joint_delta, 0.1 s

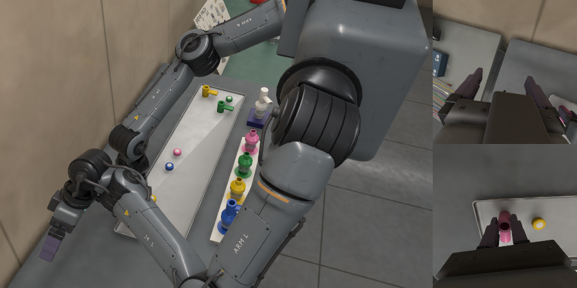R joints 63 -11 -120 49 -55 -6 -31, 428 53 40, 0 0 -100, 10 -99 0, 28. L joints 12 29 -34 106 32 -95 8, 502 298 221, 33 35 -88, 16 -94 -31, 94. Torso joints 651. Base. Camera 100 701 1010, 12 -72 -68, -96 -25 9

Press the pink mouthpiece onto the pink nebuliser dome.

R498499498497502499499472 L500500500501500499500500 B500500500
